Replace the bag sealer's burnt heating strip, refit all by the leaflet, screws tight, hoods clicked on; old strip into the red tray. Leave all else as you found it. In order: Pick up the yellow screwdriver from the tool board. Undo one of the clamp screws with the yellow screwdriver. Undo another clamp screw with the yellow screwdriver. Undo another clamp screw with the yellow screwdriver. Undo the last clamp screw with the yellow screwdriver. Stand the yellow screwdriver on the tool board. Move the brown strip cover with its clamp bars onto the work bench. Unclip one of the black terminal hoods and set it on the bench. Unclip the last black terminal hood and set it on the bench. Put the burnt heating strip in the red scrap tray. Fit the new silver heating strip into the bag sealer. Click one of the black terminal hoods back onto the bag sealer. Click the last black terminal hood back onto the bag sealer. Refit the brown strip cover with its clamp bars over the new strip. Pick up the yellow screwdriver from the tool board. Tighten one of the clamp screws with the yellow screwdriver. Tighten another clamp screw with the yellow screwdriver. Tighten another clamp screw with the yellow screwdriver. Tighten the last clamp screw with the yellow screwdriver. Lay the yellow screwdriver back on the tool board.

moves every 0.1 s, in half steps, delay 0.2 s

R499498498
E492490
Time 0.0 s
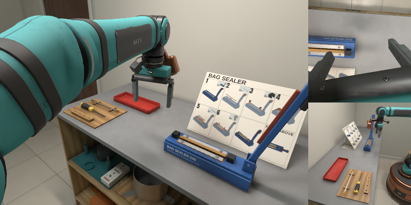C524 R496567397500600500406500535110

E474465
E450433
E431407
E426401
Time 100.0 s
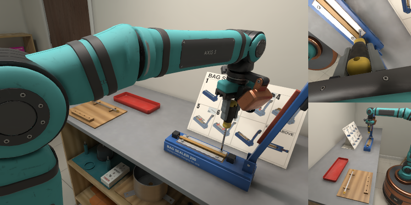C524 R561575388499600501587501549031

R497502500500354500500
R497502499500354500500
R497502499500354500500
R498502500500354500500
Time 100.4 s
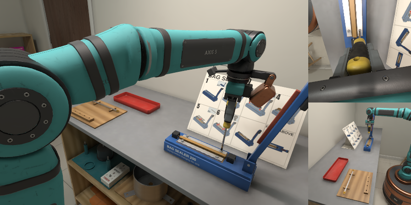C524 R561575388499600500527501596031

R498502500500354500500
R496502499500354500500
R496502498500354500500
R496502499500354500500
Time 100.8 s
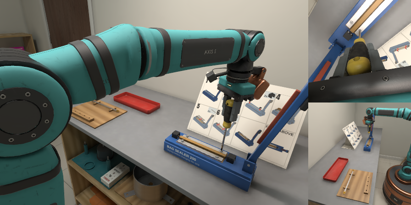C524 R561575388499600499458501591031

R497502500500354500500
R497502499498354501500
R497502499501354502500
R498502498500354502500
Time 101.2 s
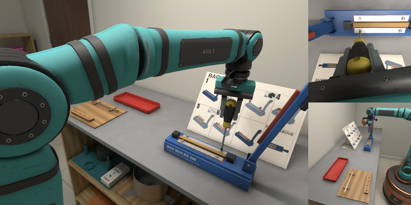C524 R561575388501600498405501532031

R498502498500354502500
R497502497500354500500
R496502498500352500500
R497502497500352500500
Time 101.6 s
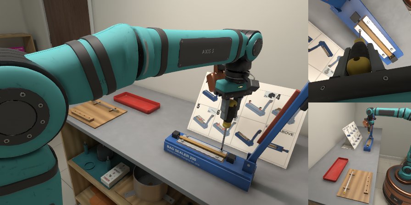C524 R561575388501600499416501445031

R497502497498354501500
R499502498498354501500
R498502499500354500500
R498502498500382500500
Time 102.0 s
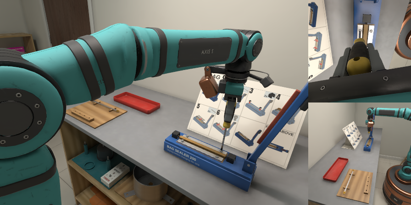C524 R561575388501600500482501402031

R498502498500426500500
hold
hold
R496502498
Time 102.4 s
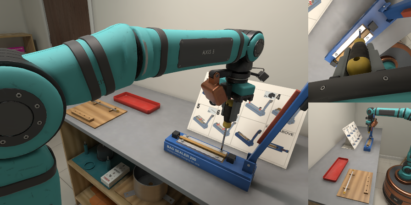C524 R561575388501600501540501408031

hold
R496500498
R496494498500498500500
R498488499500508500500
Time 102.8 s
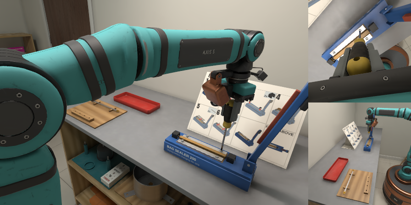C524 R561575388501600501542501409031

R496486498500548500500
R496488498500592500500
R496494499500624500500
R498500500500638500500
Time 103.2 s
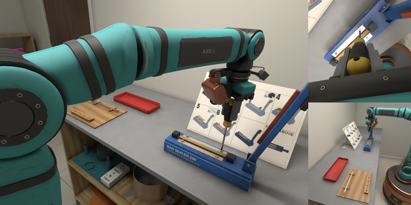C524 R561574388501600501531501405031

R498500500500642500500
R498500500500642500500
R498498501502642499500
R497496499502644499500
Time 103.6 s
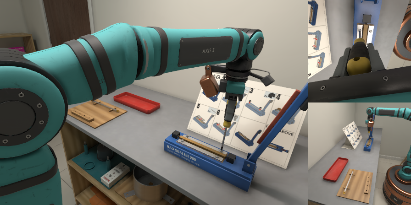C524 R561574388501600500448500415031

R499496499501644499500
R498496499500644500500
R498498499500644500500
R498498500500644500500
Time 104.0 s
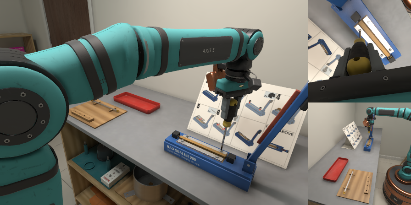C524 R561574388501600499405500469031

R498496498500644498500
R498496498500644498500
R499496498500644500500
R499498498500644500500
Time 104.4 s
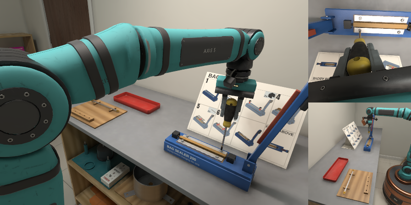C524 R561574388500600499417501556031

R497498497500644500500
R497498498500644500500
R496496499500644500500
R496496497500644500500
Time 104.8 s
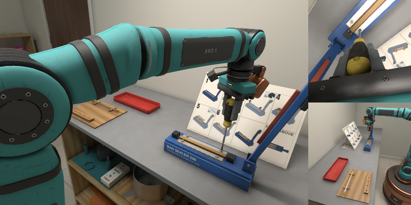C524 R561574388499600499483500599031

R496496498500644500500
R498496499500644500500
R497496499500644500500
R497498500500638500500
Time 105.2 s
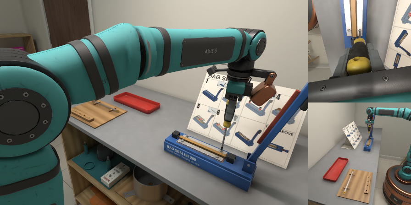C524 R561574388499600500559500580031

R496502499500602500500
R497506498500554500500
R498506499500484500500
R498502499500424500500
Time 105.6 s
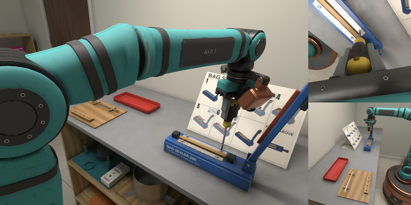C524 R561574388499600501595500531031

R498502499500382500500
R498500499500362500500
R498500499500356500500
R497500500500354500500
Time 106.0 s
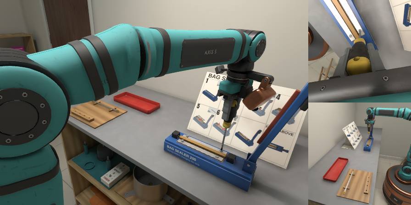C524 R561575388499600500568501573031

R497500499500354500500
R497500499500354500500
R498500498500354500500
R498500500500354500500
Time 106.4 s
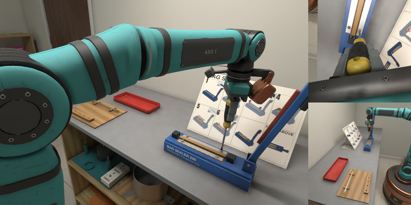C524 R561575388499600499505501600031

R498500499500354500500
R498500499500354500500
R496500499500354500500
R496500498500354500500
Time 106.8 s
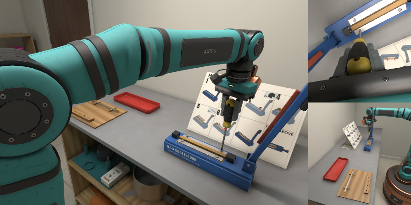C524 R561575388500600498424501565031

R497500499500354500500
R497500499501354502500
R498500498500354502500
R496500498500354502500
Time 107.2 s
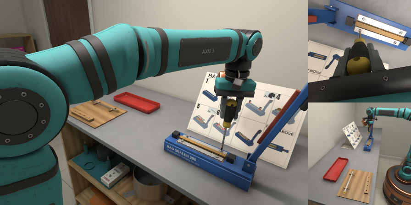C524 R561575388501600499400501490031

R497500497500354500500
R496500498500354500500
R497500497500354500500
R499500498498354501500
